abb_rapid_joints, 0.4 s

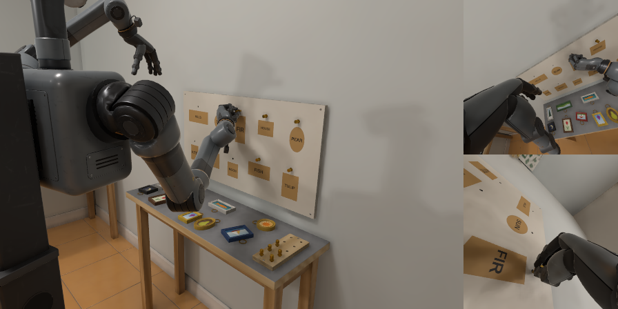R joints 30 -1 -11 78 -34 5 -36, 770 -68 425, 96 -22 15, 15 92 35, 0, tips 17 40 123, 24 53 123, 6 57 124, -14 43 57. L joints 85 77 -39 103 -96 98 -135, 502 169 585, 0 0 -100, -100 0 0, 96, tips 17 13 122, 29 -106 123, 6 -107 125, -18 -107 121. Torso joints 688. Base. Camera -380 -667 596, 85 45 -26, 48 -88 2
T_ROB_R: MoveAbsJ [30.2,-0.9,-11.0,77.5,-34.3,5.0,-36.2], vmax, fine, tool0;
T_ROB_R: g_MoveTo 0.0;
T_ROB_R: Set_thumb [17.0,39.7,122.9];
T_ROB_R: Set_index [24.1,53.0,122.8];
T_ROB_R: Set_middle [5.6,57.4,124.2];
T_ROB_R: Set_ring [-13.6,42.9,56.6];
T_ROB_L: MoveAbsJ [85.3,77.1,-38.8,103.1,-95.6,98.5,-135.4], vmax, fine, tool0;
T_ROB_L: g_MoveTo 96.0;
T_ROB_L: Set_thumb [16.9,12.7,122.0];
T_ROB_L: Set_index [29.1,-106.0,123.5];
T_ROB_L: Set_middle [5.6,-106.9,124.6];
T_ROB_L: Set_ring [-18.0,-107.0,121.0];
Set_torso [687.9];
Set_base [0.0,0.0,0.0];

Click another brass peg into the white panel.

T_ROB_R: MoveAbsJ [30.5,-1.6,-10.9,77.3,-34.6,4.7,-36.6], vmax, fine, tool0;
T_ROB_R: Set_thumb [19.5,68.6,109.0];
T_ROB_R: Set_index [23.1,44.0,119.1];
T_ROB_R: Set_middle [5.6,35.4,110.7];
T_ROB_R: Set_ring [-13.6,43.0,55.6];
T_ROB_L: MoveAbsJ [85.3,77.0,-38.8,103.0,-95.7,98.5,-135.5], vmax, fine, tool0;
Set_base [0.1,0.0,0.0];
